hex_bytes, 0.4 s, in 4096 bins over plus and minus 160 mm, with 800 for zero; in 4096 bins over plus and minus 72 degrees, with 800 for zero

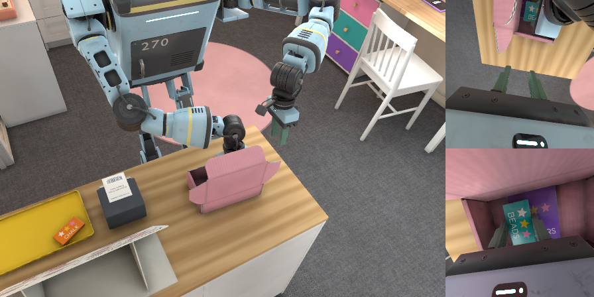R 115 1003 696, 13 95 -29, -91 0 -41, 47. L 233 822 748, 7 99 -16, -37 17 91, 37. Base. Camera 1034, 5 77 64, 100 -7 0

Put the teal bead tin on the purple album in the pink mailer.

7FA8018277FF80B8026F9800800800800800800A98800800800
